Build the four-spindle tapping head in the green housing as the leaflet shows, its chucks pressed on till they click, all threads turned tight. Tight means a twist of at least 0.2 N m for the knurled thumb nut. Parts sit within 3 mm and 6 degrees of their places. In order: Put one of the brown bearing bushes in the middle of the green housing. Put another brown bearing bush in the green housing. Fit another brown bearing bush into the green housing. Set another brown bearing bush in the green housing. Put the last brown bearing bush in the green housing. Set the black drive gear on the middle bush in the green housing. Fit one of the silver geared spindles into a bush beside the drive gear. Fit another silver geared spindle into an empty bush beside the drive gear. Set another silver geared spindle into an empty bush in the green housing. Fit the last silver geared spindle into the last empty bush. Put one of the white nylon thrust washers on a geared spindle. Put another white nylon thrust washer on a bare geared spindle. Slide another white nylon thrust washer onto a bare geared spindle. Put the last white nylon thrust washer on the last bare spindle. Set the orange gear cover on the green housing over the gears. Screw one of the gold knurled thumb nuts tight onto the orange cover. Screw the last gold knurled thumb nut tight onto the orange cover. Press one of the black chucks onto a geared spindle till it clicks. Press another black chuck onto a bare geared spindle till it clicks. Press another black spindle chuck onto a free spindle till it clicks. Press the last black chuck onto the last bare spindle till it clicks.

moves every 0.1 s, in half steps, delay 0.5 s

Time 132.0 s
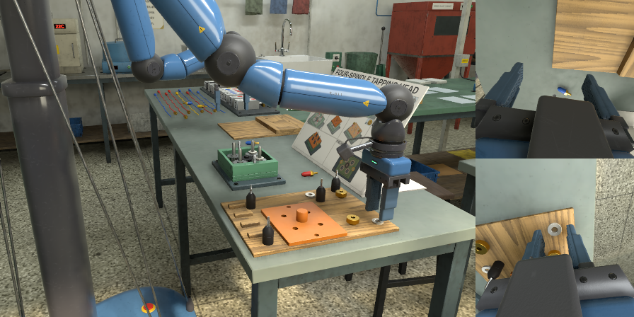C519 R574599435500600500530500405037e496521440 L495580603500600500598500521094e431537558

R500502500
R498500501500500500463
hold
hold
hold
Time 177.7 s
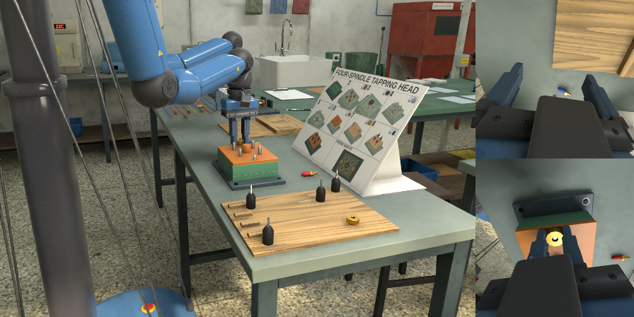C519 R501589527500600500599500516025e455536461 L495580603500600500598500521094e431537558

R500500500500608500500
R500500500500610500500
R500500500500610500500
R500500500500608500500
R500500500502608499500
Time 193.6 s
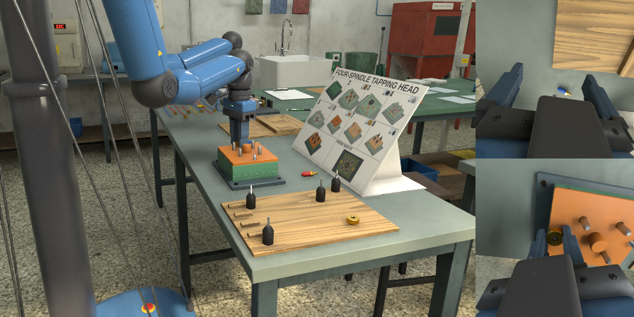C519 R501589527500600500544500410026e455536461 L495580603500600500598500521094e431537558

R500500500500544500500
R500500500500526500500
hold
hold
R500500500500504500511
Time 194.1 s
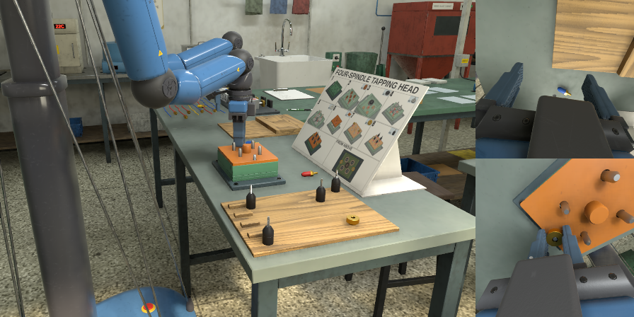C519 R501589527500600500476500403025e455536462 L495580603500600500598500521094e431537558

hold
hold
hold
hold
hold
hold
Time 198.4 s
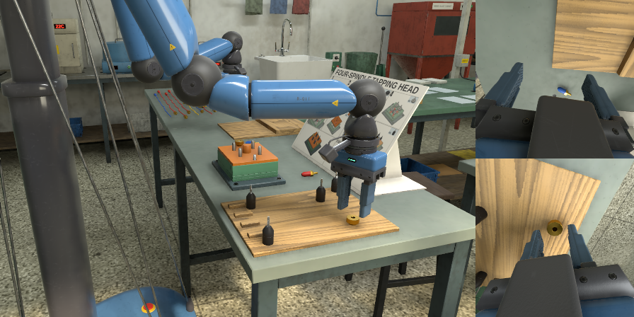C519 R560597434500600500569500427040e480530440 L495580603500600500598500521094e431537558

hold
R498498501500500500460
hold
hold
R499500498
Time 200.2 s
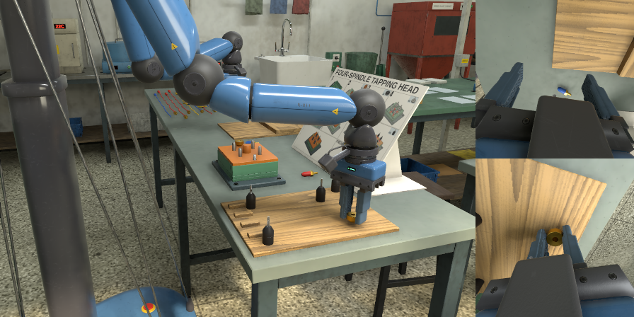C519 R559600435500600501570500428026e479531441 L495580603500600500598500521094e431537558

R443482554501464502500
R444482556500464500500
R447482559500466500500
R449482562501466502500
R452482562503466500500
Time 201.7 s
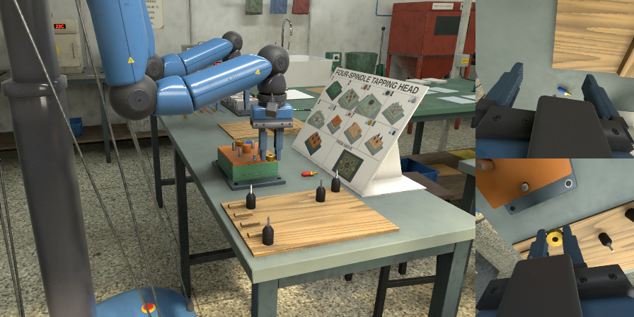C519 R518583483500600500599500517026e448538446 L495580603500600500598500521094e431537558

R498522504500498500500
R500516500
R502504499
hold
hold
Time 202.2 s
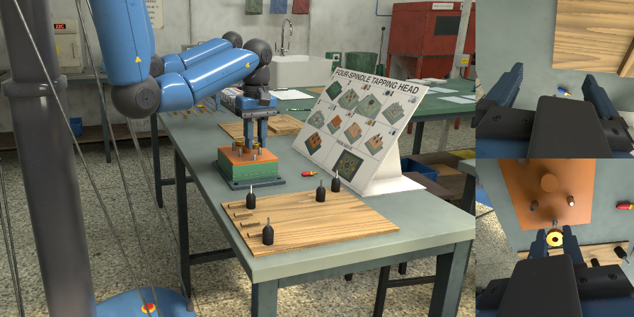C519 R511582496500600501593500538026e448538448 L495580603500600500598500521094e431537558

R500502500
R500506500
R500510500
R500512500
R500512500
R500510500
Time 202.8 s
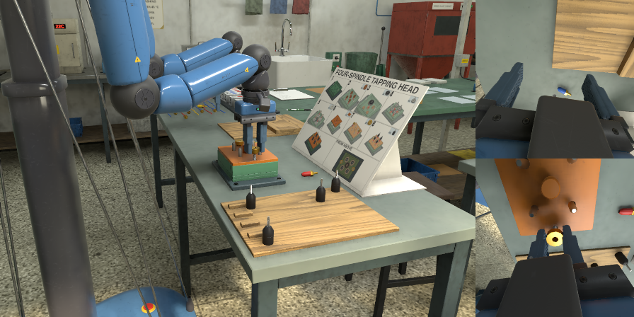C519 R511585496500600501592500538026e448538448 L495580603500600500598500521094e431537558

R500506500
hold
R500502500
hold
R500502500500506500500
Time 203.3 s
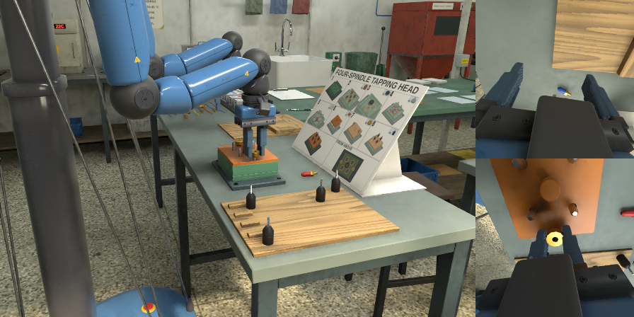C519 R511588496500600501592500538026e448538447 L495580603500600500598500521094e431537558

R500502500500542500500
R500502500500580500500
R500502500500598500500
R500502500500602500500
R500502500500602500500
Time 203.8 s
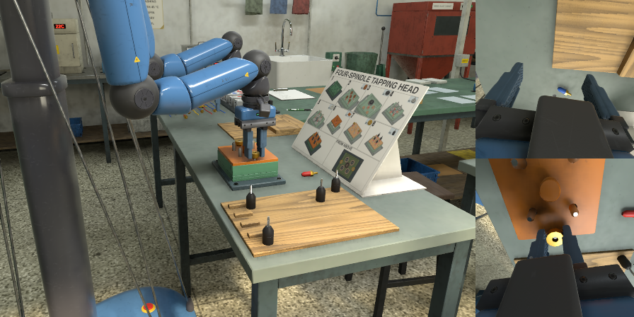C519 R511588496500600500593500537026e448538447 L495580603500600500598500521094e431537558

R500502500500604500500
R500502500500604500500
R500502500500602500500
R500502500500602500500
R500502500501602502500
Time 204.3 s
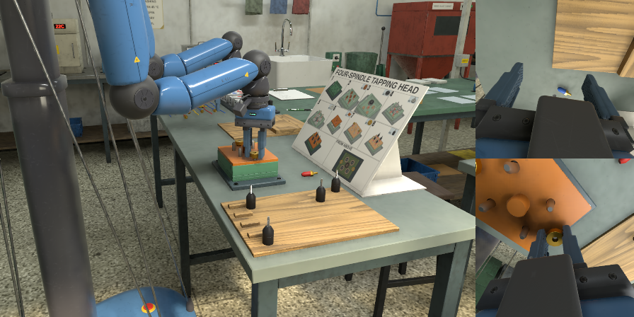C519 R511588496500600500589500454026e448538447 L495580603500600500598500521094e431537558

R500502500501602502500
R500502500500602500500
R500502500500602500500
R500502500501602502500
R500502500501604502500
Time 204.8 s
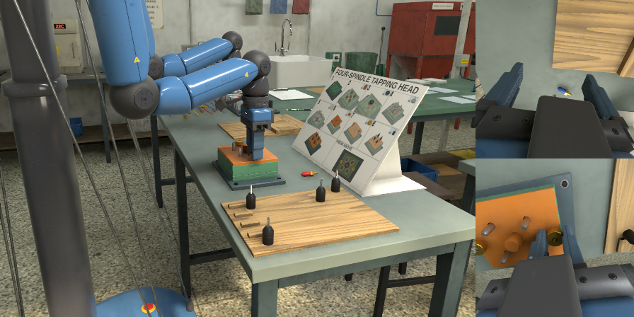C519 R511588496500600500513500401026e448538447 L495580603500600500598500521094e431537558

R500500500500604500500
R500500500500602500500
R500500500500600500500
R500500500500602500500
R498500501500602500500
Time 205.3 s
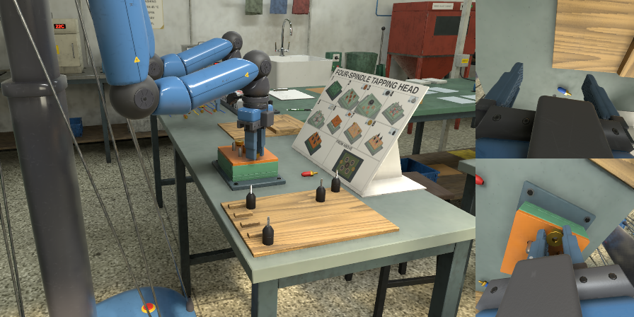C519 R511588496500600500427500432026e448538447 L495580603500600500598500521094e431537558

R498500501500600500500
R500500500501594502500
R500500500500560500500
hold
hold
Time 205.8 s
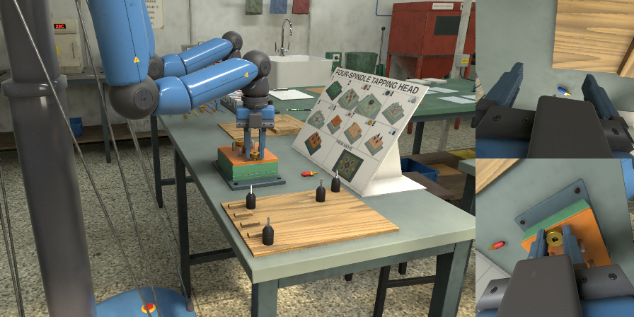C519 R511588496500600500402500522026e448538447 L495580603500600500598500521094e431537558

R500500500500500500500
R500500500500500500510
R500500500500500500509
hold
hold
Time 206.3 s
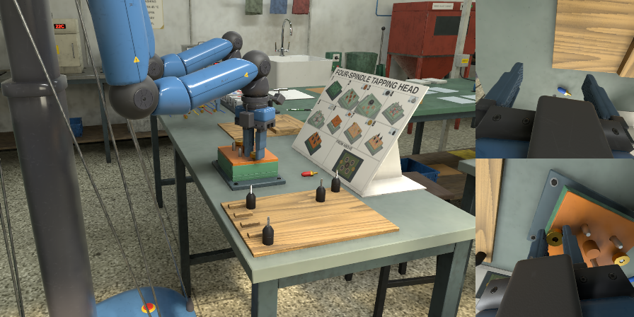C519 R511588496500600500422500562026e448538447 L495580603500600500598500521094e431537558

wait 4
R500500500500492500500
R500500500500454500500
R501500502500414500500
R501500502500396500500
R500498500500392500500
R500498500500392500500
R500500500500392500500
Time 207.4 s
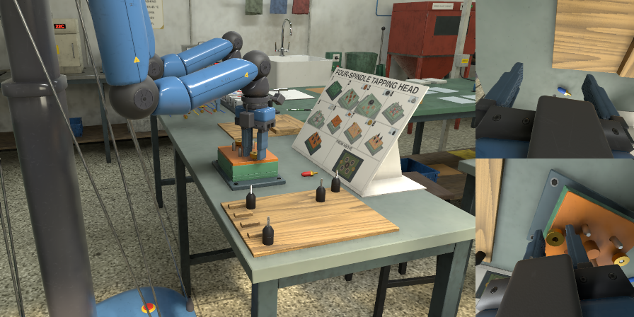C519 R511588496500600500417500557035e448538447 L495580603500600500598500521094e431537558

R500500500500392500500
R500500500500392500500
R500500500500392500500
R500500500500392500500
R499498498500390500500
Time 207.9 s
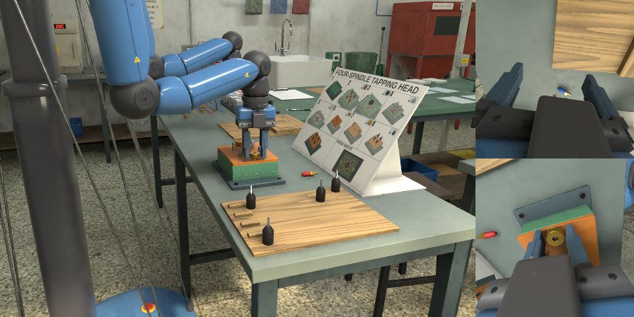C519 R511588496500600500407500463035e448538447 L495580603500600500598500521094e431537558

R497498500500390500500
R498500501500392500500
R500500500500392500500
R500500500500392500500
R500500500500392500500
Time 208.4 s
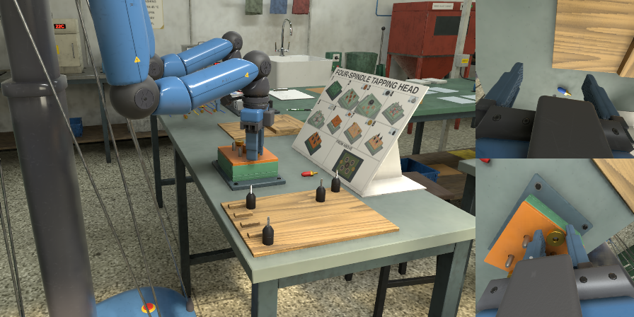C519 R511588496500600500484500401035e448538447 L495580603500600500598500521094e431537558

R500500500500392500500
R500498500500392500500
R500498500500392500500
R500500500500392500500
R500500500500390500500
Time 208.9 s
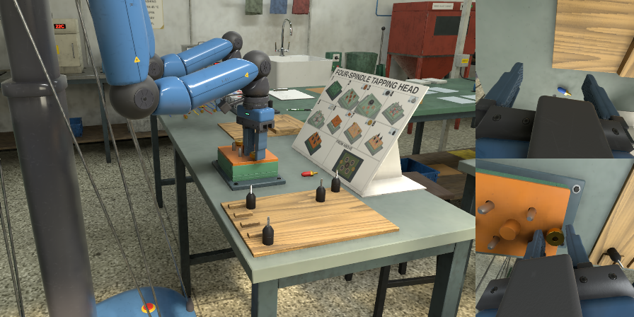C519 R511588496500600500576500435035e448538447 L495580603500600500598500521094e431537558

R500500500502390499500
R500500500502392499500
R499500498500392500500
R500498500499392498500
R500498500500392500500
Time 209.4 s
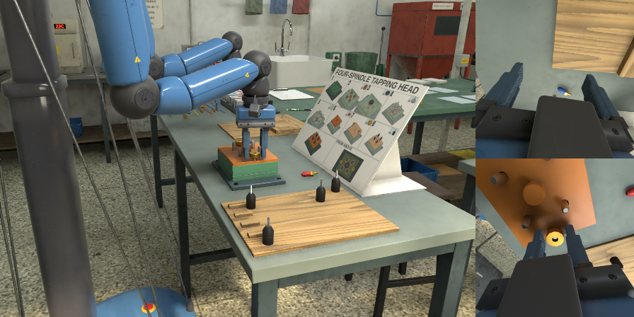C519 R511588496500600500595500531035e448538448 L495580603500600500598500521094e431537558

R500500500500392500500
R500500500500398500500
R499500498500436500500
hold
R500500500
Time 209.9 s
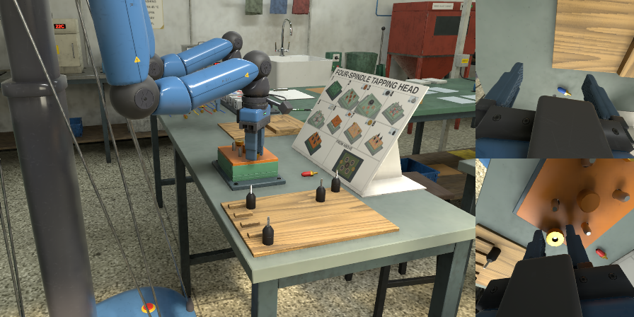C519 R511588496500600500523500597035e448538448 L495580603500600500598500521094e431537558

R500500500500500500466
hold
hold
hold
hold
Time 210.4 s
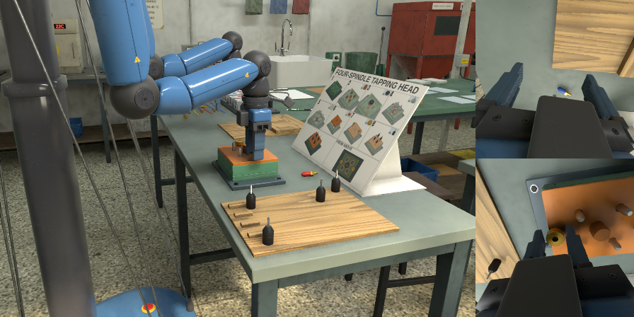C519 R511588496500600500465500594035e448538447 L495580603500600500598500521094e431537558

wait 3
R500498500500546500500
R500500500500592500500
R500500500500606500500
R500500500500608500500
R500500500500608500500
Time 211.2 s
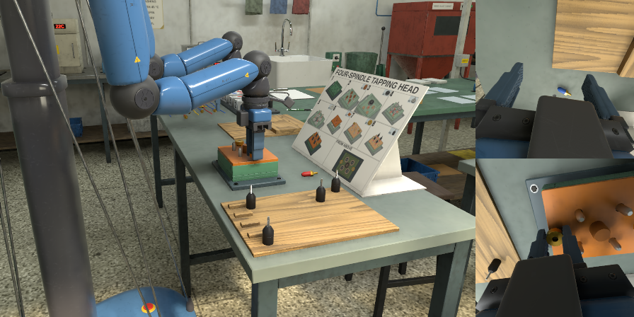C519 R511588496500600500465500594025e448538447 L495580603500600500598500521094e431537558

R500500500500608500500
R500500500500610500500
R500500500500608500500
R500500500500608500500
R500500500500608500500
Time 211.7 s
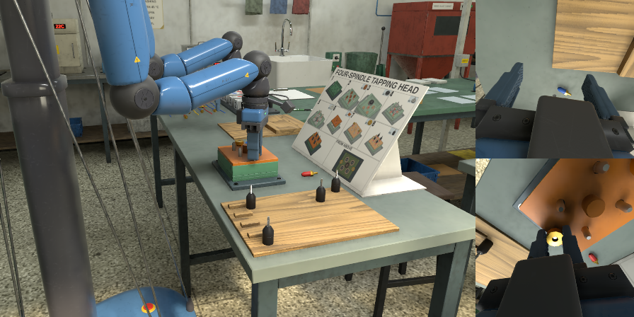C519 R511588496500600500547500588025e448538447 L495580603500600500598500521094e431537558

R500500500500610500500
R500500500500610500500
R500500500500608500500
R500500500500608500500
R500500500500608500500
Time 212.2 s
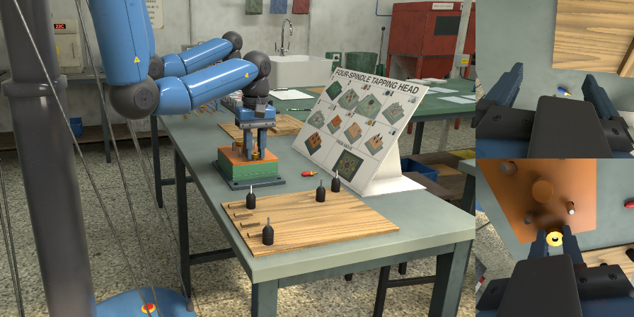C519 R511588496500600500600500506025e448538447 L495580603500600500598500521094e431537558

R500500500500608500500
R500500500500608500500
R500500500500608500500
R500500500500610500500
R500500500500610500500
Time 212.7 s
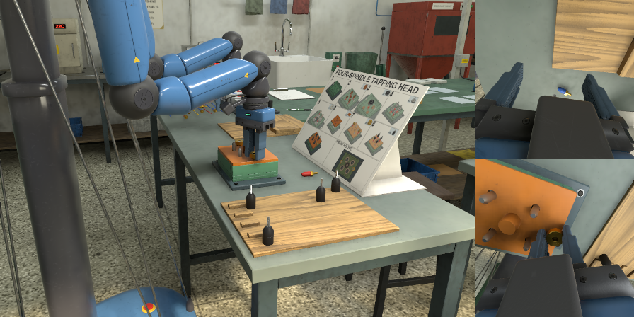C519 R511588496500600500557500418025e448538447 L495580603500600500598500521094e431537558

R500500500501608502500
R500500500501608502500
R500500500500608500500
R500500500500608500500
R500500500500610500500
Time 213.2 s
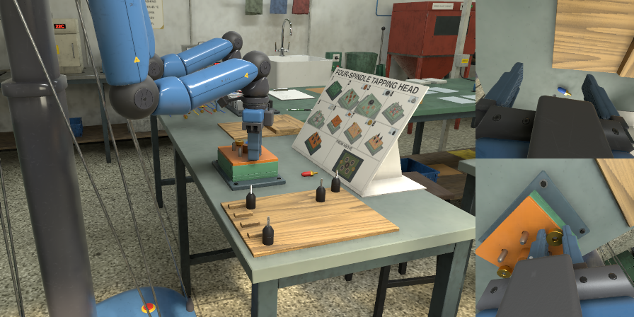C519 R511588496500600500459500409025e448538447 L495580603500600500598500521094e431537558

R500500500500610500500
R500500500500608500500
R500500500500600500500
R500500500500564500500
hold
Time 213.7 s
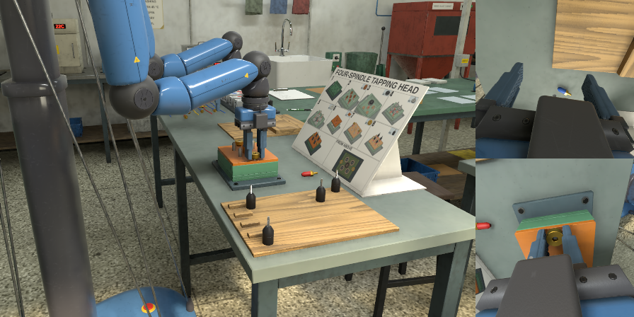C519 R511588496500600500401500487025e448538447 L495580603500600500598500521094e431537558

hold
hold
R500500500500500500510
R500500500500500500509
hold
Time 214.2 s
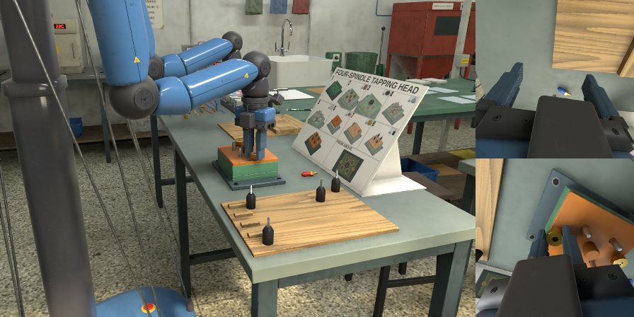C519 R511588496500600500421500562025e448538447 L495580603500600500598500521094e431537558

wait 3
R500498500500476500500
R500498500500432500500
R500500500500402500500
R500500500500392500500
R500500500500392500500
